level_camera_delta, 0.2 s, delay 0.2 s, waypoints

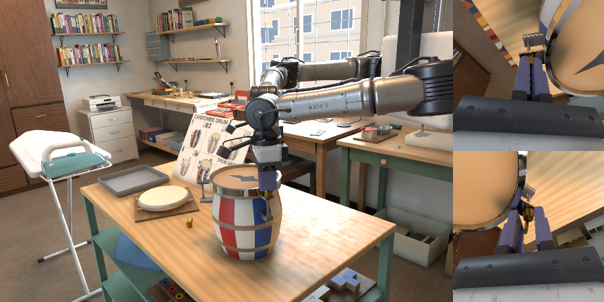R 97 310 940, 0 100 0, -15 0 99, 19. L 76 310 737, 0 100 0, -6 0 100, 3. Base. Camera 536, -2 29 96, 100 7 0

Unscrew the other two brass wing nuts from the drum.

R500500501500427500482 L500500501500427500497 B500500500
